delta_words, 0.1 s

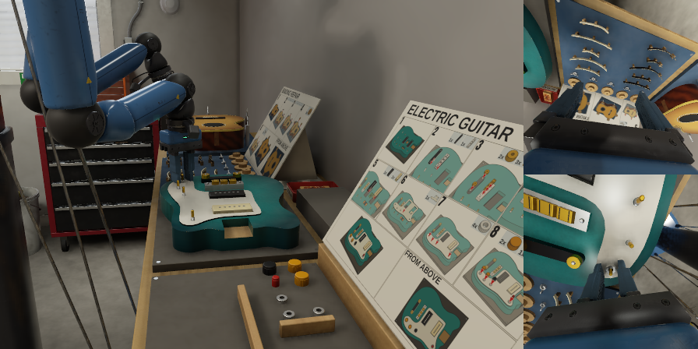R -199 319 1056, 0 100 0, -76 0 -65, 27. L -248 204 1315, 35 93 12, -33 0 94, 94. Base. Camera 1260, 0 28 96, 100 -1 0

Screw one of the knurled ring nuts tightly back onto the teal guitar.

R right 0 ccw 29 L right 0 B500500500
